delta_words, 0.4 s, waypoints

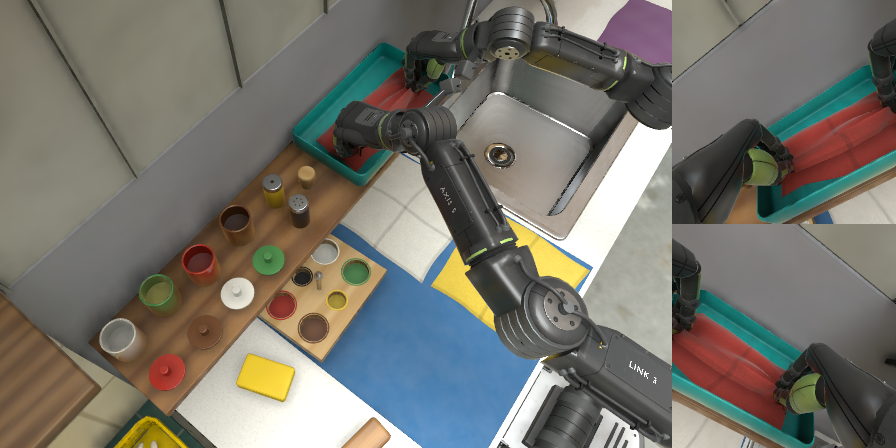R 149 749 719, -21 98 3, -78 -19 59, 0, tips 15 38 125, 18 50 125, 4 49 126, -13 47 122, -28 49 110. L 42 748 579, -9 98 20, 78 19 -60, 0, tips 17 -44 124, 21 -54 127, 4 -51 125, -13 -46 121, -27 -49 110. Base. Camera 1038, 0 88 48, 100 0 0

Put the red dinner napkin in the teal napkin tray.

R right 3 near 1 tipnear 1 tipright 1t502522491i502486494m500494497l500500500 L right 2 down 1 near 2 tipnear 1 tipright 1t501478489i499517493m501506497r500500500l500500500 B500500500
